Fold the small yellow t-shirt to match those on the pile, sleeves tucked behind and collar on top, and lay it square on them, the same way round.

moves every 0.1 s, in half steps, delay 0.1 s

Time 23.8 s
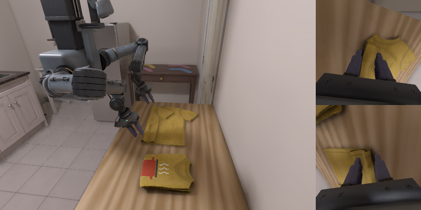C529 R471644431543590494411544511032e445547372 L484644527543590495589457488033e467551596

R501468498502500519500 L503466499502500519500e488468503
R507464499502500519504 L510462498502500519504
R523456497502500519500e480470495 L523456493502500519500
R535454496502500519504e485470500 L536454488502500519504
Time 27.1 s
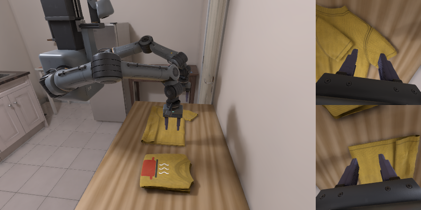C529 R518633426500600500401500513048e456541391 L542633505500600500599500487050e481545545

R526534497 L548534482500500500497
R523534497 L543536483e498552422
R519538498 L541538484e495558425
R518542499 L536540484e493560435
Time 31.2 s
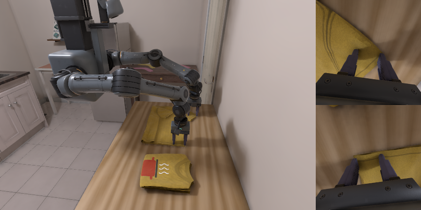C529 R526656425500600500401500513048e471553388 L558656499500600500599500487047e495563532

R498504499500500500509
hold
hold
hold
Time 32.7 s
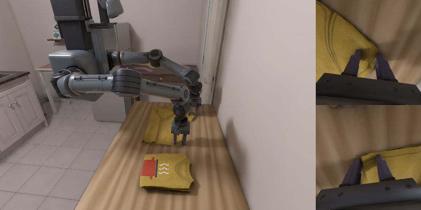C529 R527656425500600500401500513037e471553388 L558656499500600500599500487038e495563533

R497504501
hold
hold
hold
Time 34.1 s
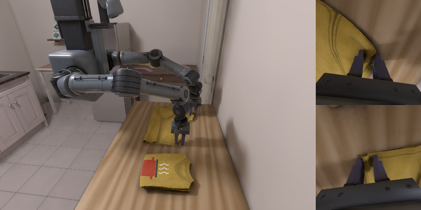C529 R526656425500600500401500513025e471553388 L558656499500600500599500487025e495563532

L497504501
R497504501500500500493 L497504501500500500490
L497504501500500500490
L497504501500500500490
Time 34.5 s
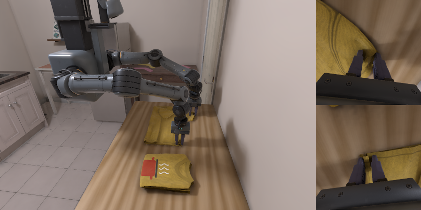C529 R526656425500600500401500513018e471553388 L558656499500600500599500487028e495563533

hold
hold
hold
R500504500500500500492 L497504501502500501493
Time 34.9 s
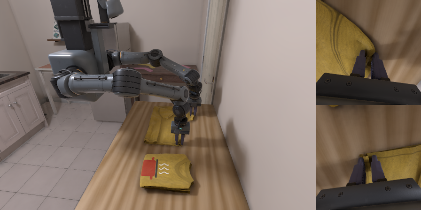C529 R526656425500600500401500513018e471553388 L558656499500600500599500487018e495563533

hold
hold
R497504501
hold
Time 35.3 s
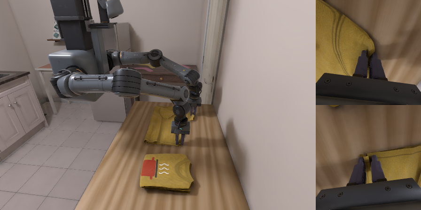C529 R527656425500600500401500514012e471553388 L558656499500600501599500487012e495563532

hold
R497504501500498500494 L497504501499500502494
R497504501500498500494 L498504499499500502494
R497504501500500500500 L498504499500500500494
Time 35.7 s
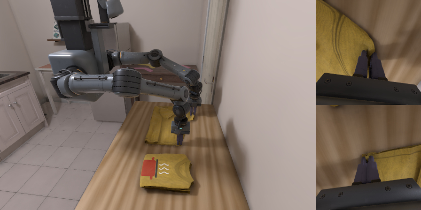C529 R527656425500600500401500513004e471553388 L558656499500600500599500487011e495563532

hold
L497504501
hold
hold
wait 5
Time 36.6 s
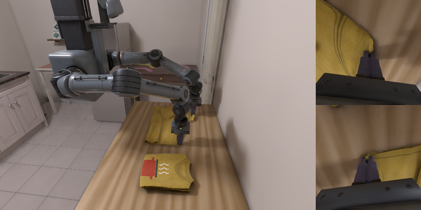C529 R527656425500600500401500513004e471553388 L558656499500600500599500487004e495563532

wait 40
R496502500501500498500 L497496501
R496498500500500496500 L495488502499500497500
R498496499499500493500 L495484502500500496500
R499496502500500491500 L497480503500500496500
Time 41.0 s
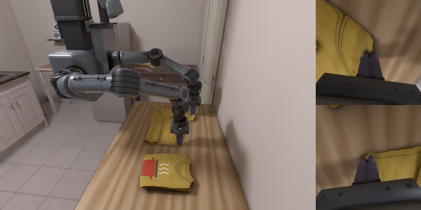C529 R526656425503600499401503513004e470553387 L558655499501600500599499487004e495562534

R498492499500500491500 L496478500500500496500
R498492499500500491500 L492476503501500494500
R498492499498500490500 L490474502499500493500
R498492499497500488500 L488472503497500492500
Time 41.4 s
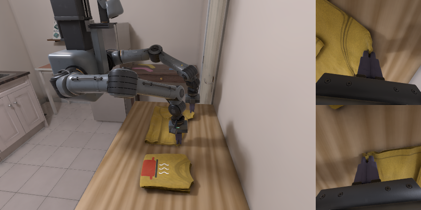C529 R526654425510600499401510513004e468552384 L556649499506600500599494487004e495557540

R498490499498500486500 L486470502498500490500
R496488500498500486500 L481470502498500490500
R494488499498500486500 L477468503499500488500
R496488500499500484500e487488485 L472466504500500487500
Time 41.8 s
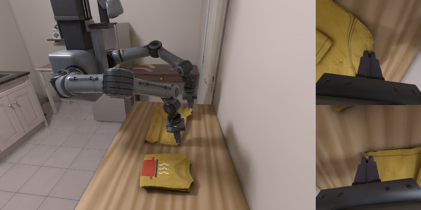C529 R525651425521598497403522513004e465550379 L552642500515599498598485487004e494549553

R493490501498500481500 L467470505498500486500
R491490500498500481500 L464474506498500486500e486470544
R492490503498500481500 L457478507500500487500e485474542
R491492500497500483500 L454480505498500486500e486480540
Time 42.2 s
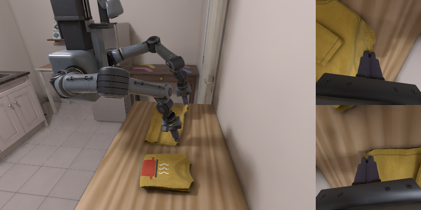C529 R524649425533594496407534512004e463548376 L545636501524597497596475487004e492545560

R489494499497500483500 L451484506497500488500
R490496502498500481500 L446488508497500488500
R490498502498500481500 L446496508498500486500
R488500501497500483500 L446504506500500487500
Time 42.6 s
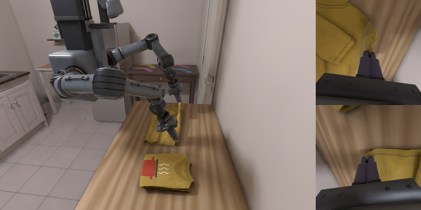C529 R522648425546589494412546512004e460548373 L534633502535594495593465488004e489541569

R489502499497500483500 L446514506500500487500
R491504500499500482500e493518486 L448520507498500486500
R490504502499500484500e494528484 L452522509499500488500
R490502502498500486500e498524490 L455522506499500488500
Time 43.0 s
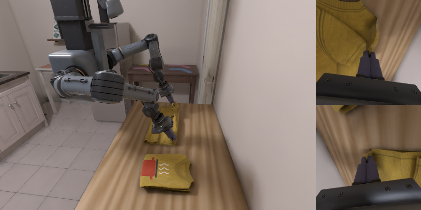C529 R519648426558581492420559511004e459552370 L521637504545589494588454488004e488542574

R493502501498500486500 L463524505498500490500
R494504499499500488500 L468524503500500491500
R493506501500500491500 L472522504500500491500
R496506500498500490500 L474524503499500493500e508508484
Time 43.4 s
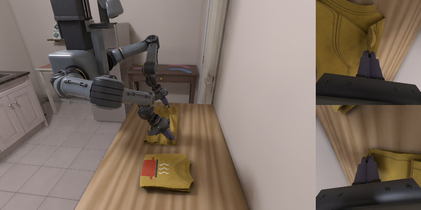C529 R517649426565576492425565510004e459554369 L514641505551586494585448489004e489544572

R497504501498500490500 L479524503499500493500
R497504501499500493500 L481522502
R496506500500500496500e498514495 L484520501500500496500
R496506500500500496500e493520490 L486516502500500496500
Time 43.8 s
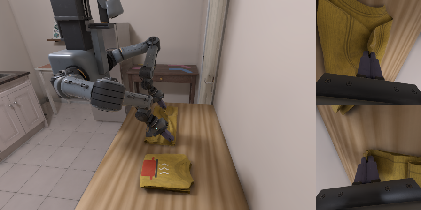C529 R516650426569572491429570510004e459557369 L509647505556583493582444489004e491547568

L491510500
L497504501
hold
hold
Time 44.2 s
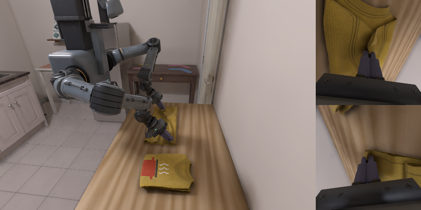C529 R516651426570571491430571509004e458558368 L508648506556582493582443489004e491548567

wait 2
R496500500499500497500 L497500501501500498500
R490500502 L495502502
R486502502499500497500 L491504500499500497500
R486500502500500496500 L491502500
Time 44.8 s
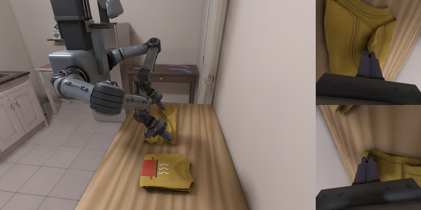C529 R515651426571570491431571509004e458559368 L507648506557582493581443489004e491548567

R484500501 L491502500
R488500501499500497500 L493502501
R493500501
hold
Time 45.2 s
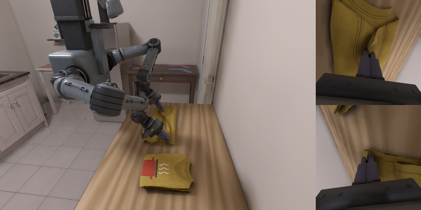C529 R512651426573568490432573509004e458560368 L505649506558581493581442490004e492549565

L500500500
hold
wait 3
R500500500500500500514 L500500500501500498514
hold
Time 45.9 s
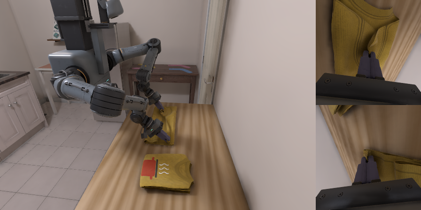C529 R512651426573568490433573509004e458560368 L505649506558581493581442490004e492549565

hold
hold
hold
hold
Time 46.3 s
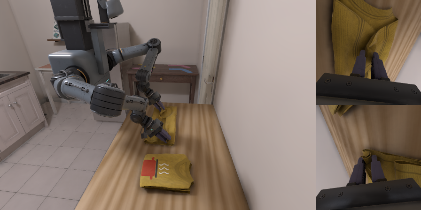C529 R512651426573568490433573509018e458560368 L505649506558581493580441489018e492549564

hold
R496500500 L496500500
R490498502 L490498502499500502500
R486498502 L486498502
R483496503502500501503 L486498502500500504503
R479496502501500503500 L484496501502500505500
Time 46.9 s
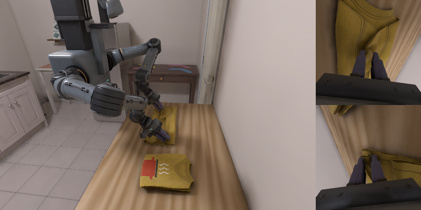C529 R510650427573568490433573509018e459560368 L503648506558581493581442490018e492549564

R479494502 L482494501502500505500
R476492504500500504500 L479494502500500509500
R474490503500500509500 L479492503501500512503
R473488505502500514500 L480488504502500514500
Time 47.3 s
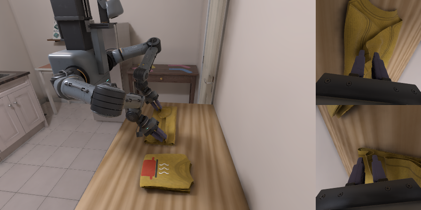C529 R505649427571570491431572509021e459560368 L499647507553584493584446489021e492547565

R472484503502500519507e498468504 L483484503501500516504
R476478504503500523500e492462498 L488480503502500519500
R479474503503500528505 L495476502502500519505
R482464505503500532500 L499468502503500521500e482472529
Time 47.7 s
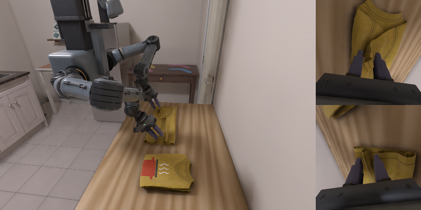C529 R499645428561579492422562510028e458554368 L496644507543590495589457488027e489544570

R483456508504500535504 L501462503503500523505e479470530
R485454513506500536500 L504460506503500523500
R485454513505500533504e490454508 L504460506503500521503
R486456516504500530500e493444519 L507460508504500520500
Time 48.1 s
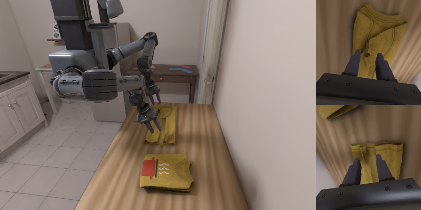C529 R495637430539592495409540512037e455546367 L496636508527596497595473488037e485538576

R489458519504500528503e495444524 L513460510502500519503
R489460524505500527500e500456524 L519460516501500518500e479474517
R491462524503500526500e504462528 L522462515501500516500e479464508
R493466525503500523500e506470529 L524466515502500514500e484472501
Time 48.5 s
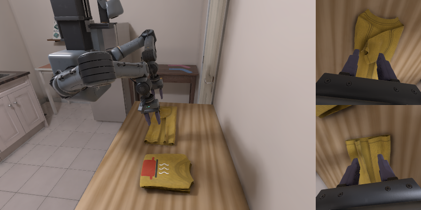C529 R493627434519598498403519513044e453534372 L498627511513599498598487487043e481534580

R493468525502500519504e508478526 L525468514502500514505e490484502
R494472523501500516500e505474527 L525470514503500512500e494488499
R495476520502500514500e502468529 L523474513502500510500e493482497
R499486513e501478518 L512484508e493484497
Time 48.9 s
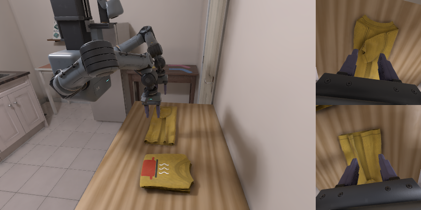C529 R491620440504600499401504513048e455528378 L504620514502600500599498487048e479529581

R500494504501500503500 Le496492498
L500502500
hold
R500500500
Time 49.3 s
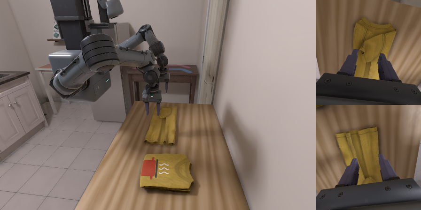C529 R491618441500600500401500513048e455525380 L505618515500600500599500487048e478527580

hold
B500501498
B500505492
B500512482
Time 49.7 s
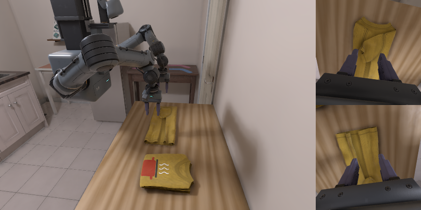C529 R491618441500600500401500513048e454525380 L506618514500600500599500486048e478527580

B500520472
B500526463
B501531454
B501536446
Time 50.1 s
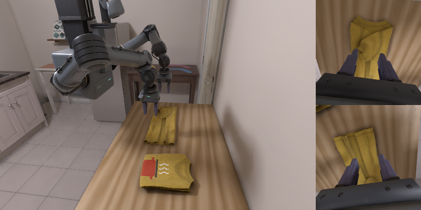C529 R487618441500600500403500523048e447525383 L509618513500600500597500477048e486527581

B502541439
B502546433
B502549428
B503551425
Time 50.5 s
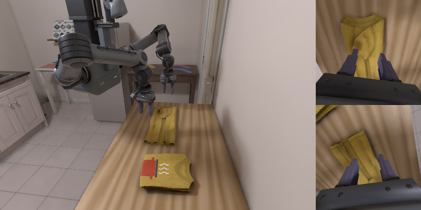C529 R481618442500600500409500541048e431525392 L516618508500600500591500459048e506527579

B503552422
B503553421
B503554421
B503553423
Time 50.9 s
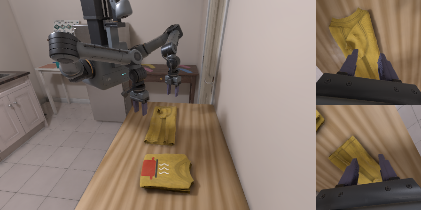C529 R473618445500600500421500562048e413525409 L523618501500600500579500438048e530527573

B503551425
B503548429
B502544434
B502540440
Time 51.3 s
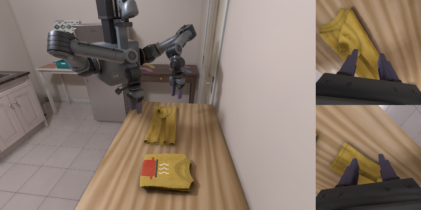C529 R467618450500600500437500578048e400525428 L528618493500600500563500422048e551527561

B501535448
B501530456
B501524464
B500518473
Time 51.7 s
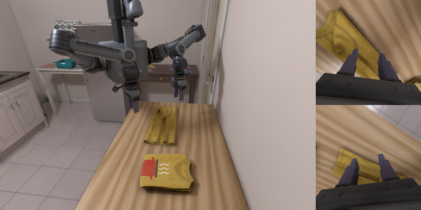C529 R463618454500600500450500586048e393525444 L531618487500600500550500413048e564527550

B500512483
B500505493
hold
hold
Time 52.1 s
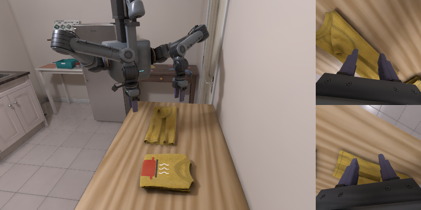C529 R462618455500600500454500589048e392525449 L531618485500600500546500411048e569527545

hold
hold
hold
hold
R507504494500508500500 L495504482500508500500
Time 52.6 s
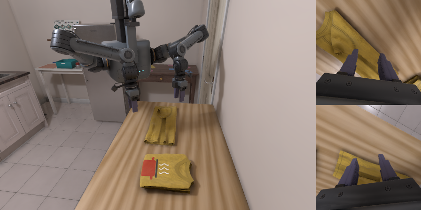C529 R462618455500600500453500589048e392525449 L531618485500600500546500411048e568527545

R515506487501516498500 L490506465499516502500
R517508482501520498500 L486508454499520502500
R518510480501522498500 L483510450499522502500
R520514481499524497500 L483512446499524502500
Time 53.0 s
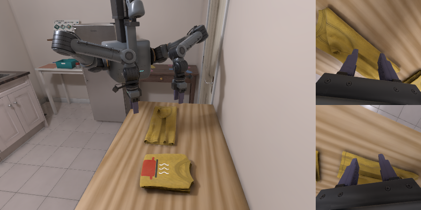C529 R465619452501600500463500593048e393527448 L529619479499600500537500407048e566527540

R521514479499524497500 L484514444499526502500
R522516477501526498500 L483516441499526502500
R523516478501526498500 L482518439499526502500
R523520478499526497500 L481520441499526502500
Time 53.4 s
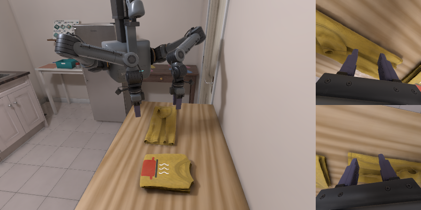C529 R469622448503600500481500598048e397530447 L525622466498600500519500402048e559529530

R523522478499526497500 L481520441499524502500e456510453
R523524478501524498500 L483524441499522502500e457512456
R522524477501520498500 L485524442499520502500e458518458
R521526479499518497500 L486526445499518502500e460522462
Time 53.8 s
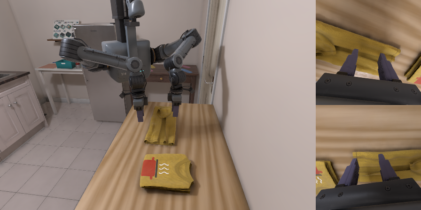C529 R475627443504600500500500600048e402534445 L521627453496600500500500400048e550532519

R519528482499516497500 L488528450499516502500e461524465
R518528484501510498500 L488528455499512502500
R516530485500506500500 L492530459498506499500
R515532487e519514498 L493532464498502499500
